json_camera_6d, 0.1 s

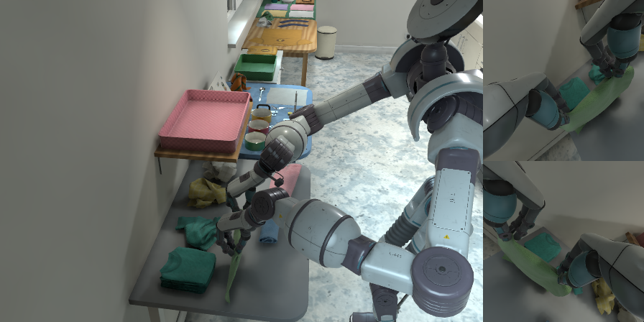R -1 178 1416, 0 83 56, -100 2 -2, 0, tips 20 47 155, 30 65 156, 5 62 155. L -23 269 1284, 0 84 55, 95 17 -26, 0, tips 21 -45 154, 30 -66 155, 5 -62 155. Base. Camera 1892, -1 -83 -56
{"right": {"position": [-0.001, 0.178, 1.416], "rotation": [0.029, 0.556, -0.831, -1.000, 0.019, -0.022], "gripper": 0.000, "thumb": [0.020, 0.047, 0.155], "index": [0.030, 0.065, 0.156], "middle": [0.005, 0.062, 0.155]}, "left": {"position": [-0.023, 0.269, 1.284], "rotation": [0.312, -0.524, 0.793, 0.950, 0.168, -0.263], "gripper": 0.000, "thumb": [0.021, -0.045, 0.154], "index": [0.030, -0.066, 0.155], "middle": [0.005, -0.062, 0.155]}, "base": [0.000, 0.000, 0.000]}

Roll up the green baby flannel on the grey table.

{"right": {"position": [0.020, 0.190, 1.420], "rotation": [0.029, 0.558, -0.829, -1.000, 0.024, -0.018], "gripper": 0.000, "thumb": [0.022, 0.062, 0.150], "index": [0.029, 0.056, 0.153], "middle": [0.006, 0.058, 0.153]}, "left": {"position": [-0.001, 0.280, 1.288], "rotation": [0.312, -0.527, 0.791, 0.950, 0.164, -0.266], "gripper": 0.000, "thumb": [0.022, -0.057, 0.150], "index": [0.029, -0.059, 0.153], "middle": [0.006, -0.058, 0.153]}, "base": [0.000, 0.000, 0.000]}
